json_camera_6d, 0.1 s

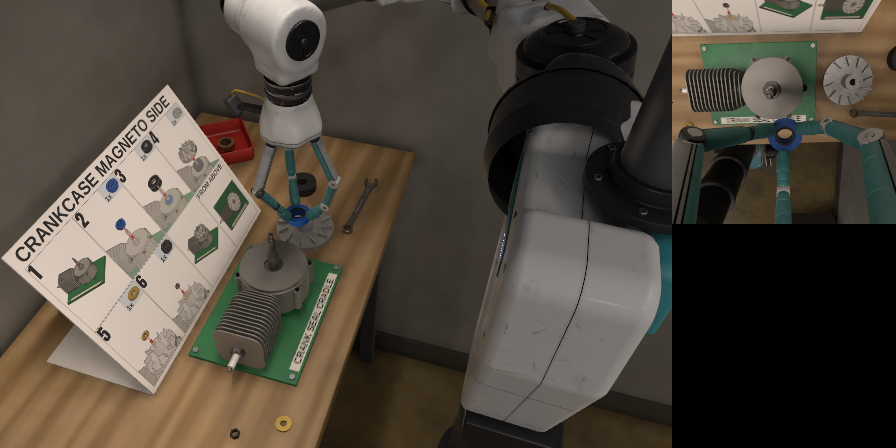R -60 -22 880, 0 70 72, 75 -47 46, 27, tips 0 -17 197, 17 11 198, -19 10 199. Base. Camera 815, 0 -70 -71
{"arm": {"position": [-0.060, -0.022, 0.880], "rotation": [-0.659, -0.539, 0.525, 0.752, -0.472, 0.460], "gripper": 0.027, "thumb": [0.000, -0.017, 0.197], "index": [0.017, 0.011, 0.198], "middle": [-0.019, 0.010, 0.199]}, "base": [0.000, 0.000, 0.000]}

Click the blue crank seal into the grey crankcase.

{"arm": {"position": [-0.100, -0.012, 0.880], "rotation": [-0.658, -0.542, 0.522, 0.753, -0.470, 0.461], "gripper": 0.011, "thumb": [0.000, 0.006, 0.189], "index": [-0.014, -0.007, 0.184], "middle": [0.013, -0.007, 0.185]}, "base": [0.000, 0.000, 0.000]}
